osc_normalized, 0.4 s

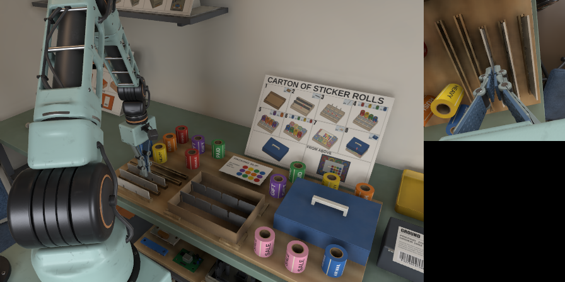R 421 307 57, -1 0 -100, -100 -3 1, 2. Base. Camera -111 -341 664, 69 49 -53, 57 -82 -3

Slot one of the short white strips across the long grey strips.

[0.001, 0.000, 0.194, -0.001, 0.001, 0.021, 1.00, 0.000, 0.000, 0.000]
